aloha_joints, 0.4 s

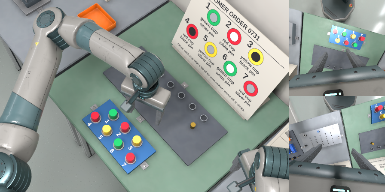R joints 102 5 -83 69 -81 102 -115, 662 38 216, 0 0 -100, 0 100 0, 128. L joints 99 64 -78 121 105 -105 105, 477 350 186, -1 -1 -100, -72 70 0, 80. Torso joints 621. Camera 323 -109 1267, 14 43 -89, 96 -30 1
[1.736, 1.119, -1.359, 2.114, 1.830, -1.834, 1.839, 0.62, 1.789, 0.095, -1.456, 1.200, -1.417, 1.773, -2.008, 1.00, 0.621]

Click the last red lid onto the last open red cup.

[1.738, 1.118, -1.359, 2.110, 1.826, -1.839, 1.835, 0.62, 1.789, 0.095, -1.456, 1.200, -1.417, 1.773, -2.008, 1.00, 0.621]
